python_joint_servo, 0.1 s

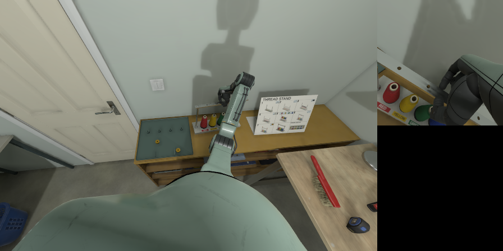R joints 0 45 78 20 -96 -28, 770 82 260, -9 -2 -100, 81 58 -9, 9, tips 23 36 129, 24 73 131, 8 54 76, -13 52 68. Torso joints 744. Base. Head 24 54. Camera 98 30 865, 54 24 -81, 41 -91 0
arm.servo_j([0.001, 0.782, 1.354, 0.341, -1.676, -0.490])
arm.gripper.move(0.009)
arm.move_thumb(0.023, 0.036, 0.129)
arm.move_index(0.024, 0.073, 0.131)
arm.move_middle(0.008, 0.054, 0.076)
arm.move_ring(-0.013, 0.052, 0.068)
torso.move(0.744)
base.move(0.000, 0.000, 0.000)
head.move(0.420, 0.937)

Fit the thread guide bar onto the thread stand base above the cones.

arm.servo_j([0.001, 0.780, 1.352, 0.341, -1.670, -0.493])
arm.gripper.move(0.000)
arm.move_thumb(0.023, 0.046, 0.124)
arm.move_index(0.026, 0.062, 0.125)
arm.move_middle(0.008, 0.054, 0.077)
arm.move_ring(-0.013, 0.052, 0.067)
